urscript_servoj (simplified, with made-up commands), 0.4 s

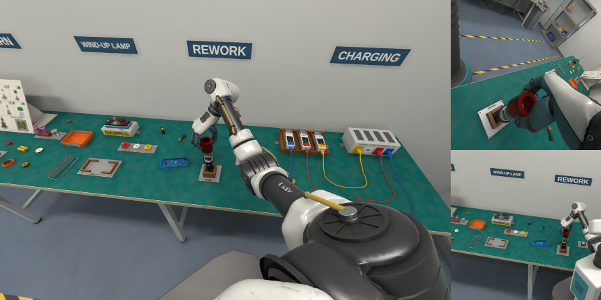R joints 44 19 72 55 -111 -73, 542 -273 218, -1 0 -100, 12 99 0, 43, tips 15 14 124, 24 73 125, 6 72 125, -10 43 56, -22 42 51. Torso joints 457. Base. Head -34 47. Camera 59 -49 758, 56 -37 -74, -55 -83 0
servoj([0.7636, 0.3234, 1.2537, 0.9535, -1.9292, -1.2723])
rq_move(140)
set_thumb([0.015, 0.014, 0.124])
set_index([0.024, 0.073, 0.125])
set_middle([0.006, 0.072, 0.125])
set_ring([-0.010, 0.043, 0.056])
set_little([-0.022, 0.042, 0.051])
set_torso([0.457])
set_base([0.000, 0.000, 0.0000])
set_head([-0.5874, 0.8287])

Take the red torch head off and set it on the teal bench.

servoj([0.6656, 0.2210, 1.4118, 0.8143, -1.7896, -1.0041])
rq_move(180)
set_thumb([0.017, 0.037, 0.120])
set_index([0.023, 0.062, 0.122])
set_middle([0.006, 0.061, 0.122])
set_little([-0.021, 0.041, 0.052])
